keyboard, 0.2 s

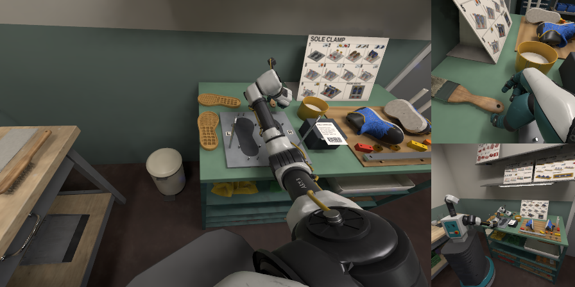R 320 455 655, 1 84 53, 100 0 -2, 31, tips 15 15 124, 15 79 125, 7 43 74, -10 40 66, -21 39 60. Base. Head -30 45. Camera 496, 4 77 63, 100 -5 0

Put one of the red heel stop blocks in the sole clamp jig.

> a1 r10 s9 x1
